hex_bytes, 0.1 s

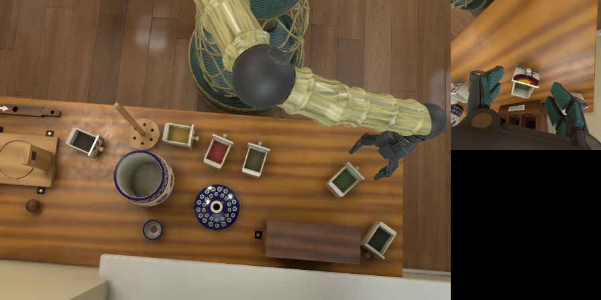R 416 1189 174, -32 91 -29, 67 0 -74, 88. Base. Camera 1291, 0 99 17, 100 0 0

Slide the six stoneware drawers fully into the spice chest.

82F80A851800800800370800800800
